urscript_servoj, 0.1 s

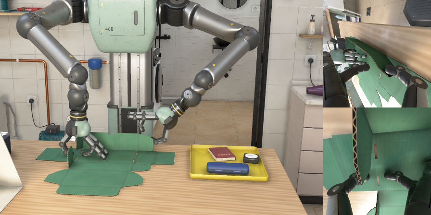R joints 84 16 -123 83 -57 -3 69, 514 -110 3, 1 -4 -100, -1 100 -4, 30, tips 0 -25 129, 23 104 128, 0 22 129, -23 104 128. L joints 59 62 -98 107 -27 14 41, 430 136 65, 6 -74 -66, -6 66 -75, 32, tips 0 26 129, 23 -102 130, 0 -24 131, -23 -101 130. Torso joints 891. Base. Camera 2025 313 595, -97 -7 -25, -7 100 1
servoj([1.4698, 0.2717, -2.1480, 1.4531, -0.9960, -0.0497, 1.1959]) # right
rq_move(195) # right
set_thumb([0.000, -0.025, 0.129]) # right
set_index([0.023, 0.104, 0.128]) # right
set_middle([0.000, 0.022, 0.129]) # right
set_ring([-0.023, 0.104, 0.128]) # right
servoj([1.0355, 1.0851, -1.7095, 1.8614, -0.4710, 0.2400, 0.7216]) # left
rq_move(190) # left
set_thumb([0.000, 0.026, 0.129]) # left
set_index([0.023, -0.102, 0.130]) # left
set_middle([0.000, -0.024, 0.131]) # left
set_ring([-0.023, -0.101, 0.130]) # left
set_torso([0.891])
set_base([0.000, 0.000, 0.0000])

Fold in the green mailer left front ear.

servoj([1.4493, 0.2076, -2.1686, 1.3895, -1.0377, -0.0475, 1.2158]) # right
rq_move(180) # right
set_thumb([0.000, -0.026, 0.129]) # right
set_index([0.023, 0.096, 0.135]) # right
set_middle([0.000, 0.029, 0.134]) # right
set_ring([-0.023, 0.100, 0.131]) # right
servoj([1.0553, 1.0263, -1.6876, 1.8165, -0.4959, 0.2413, 0.7517]) # left
rq_move(191) # left
set_thumb([0.000, 0.026, 0.128]) # left
set_ring([-0.023, -0.103, 0.129]) # left
set_torso([0.890])
set_base([0.000, 0.000, -0.0001])
